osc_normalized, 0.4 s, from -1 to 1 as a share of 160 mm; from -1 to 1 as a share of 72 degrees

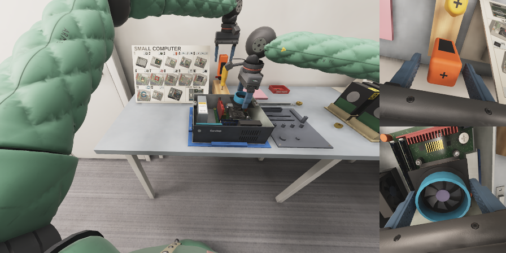R 664 -140 111, -1 2 -100, 99 12 0, 85. L 924 -57 205, 0 0 -100, -11 99 0, 70. Base. Camera 147 11 394, 74 11 -67, 15 -99 0

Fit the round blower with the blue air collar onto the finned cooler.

[-0.014, 0.024, -0.153, 0.002, 0.001, 0.000, -0.37, -0.003, -0.006, 0.431, 0.000, 0.000, 0.000, -0.27, 0.000, 0.000, 0.000]
